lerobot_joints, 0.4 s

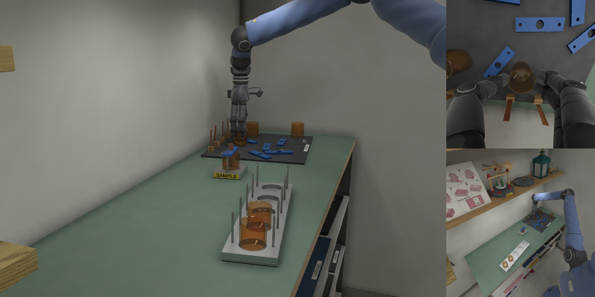R joints 19 121 -61 79 -57 35 20, 251 -1074 68, -1 1 -100, 66 75 0, 45, tips 0 -34 176, 15 33 178, -15 33 177. Torso joints 530. Base. Camera 1081 323 415, -46 -85 -25, -88 47 0
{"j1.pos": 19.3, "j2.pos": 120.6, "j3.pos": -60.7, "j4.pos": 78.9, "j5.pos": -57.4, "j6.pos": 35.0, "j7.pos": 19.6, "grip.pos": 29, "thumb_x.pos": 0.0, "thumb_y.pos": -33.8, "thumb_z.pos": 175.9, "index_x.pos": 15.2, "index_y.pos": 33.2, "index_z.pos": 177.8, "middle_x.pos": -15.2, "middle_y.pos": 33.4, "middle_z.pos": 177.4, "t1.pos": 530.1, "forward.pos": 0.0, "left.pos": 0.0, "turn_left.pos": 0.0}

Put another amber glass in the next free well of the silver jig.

{"j1.pos": 19.0, "j2.pos": 121.2, "j3.pos": -60.2, "j4.pos": 78.9, "j5.pos": -57.9, "j6.pos": 35.6, "j7.pos": 19.4, "grip.pos": 20, "thumb_x.pos": 0.0, "thumb_y.pos": -23.8, "thumb_z.pos": 173.4, "index_x.pos": 15.2, "index_y.pos": 23.8, "index_z.pos": 175.9, "middle_x.pos": -15.2, "middle_y.pos": 25.1, "middle_z.pos": 175.7, "t1.pos": 530.2, "forward.pos": 0.0, "left.pos": 0.1, "turn_left.pos": 0.0}
